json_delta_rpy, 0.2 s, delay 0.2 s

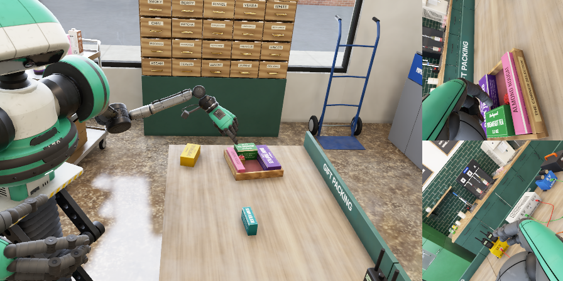R 417 -301 409, 35 93 -10, 93 -36 -10, 96, tips 15 -12 123, 21 106 124, 4 106 125, -13 107 122, -28 104 102. L 379 631 99, 27 42 -87, -84 54 0, 45, tips 15 -6 125, 15 -88 125, 6 -44 74, -10 -40 65, -21 -39 59. Base. Camera 759 -604 769, -31 83 -47, 93 37 5

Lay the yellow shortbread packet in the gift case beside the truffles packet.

{"left": {"position": {"x": -23.5, "y": -11.8, "z": -0.7}, "rotation": {"roll": -0.3, "pitch": 0.4, "yaw": 7.6}}}
